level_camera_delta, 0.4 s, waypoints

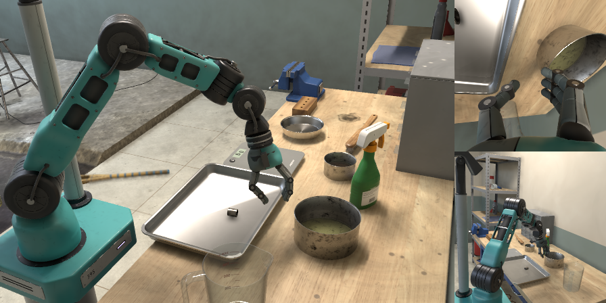R 88 590 886, 23 94 -26, 97 -23 6, 33, tips 0 -24 122, 19 23 123, 0 24 123, -19 23 123. Camera 704, -2 47 88, 100 4 0

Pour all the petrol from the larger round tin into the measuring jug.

R550503463485484490501t500500500i500500500m500500500r500500500
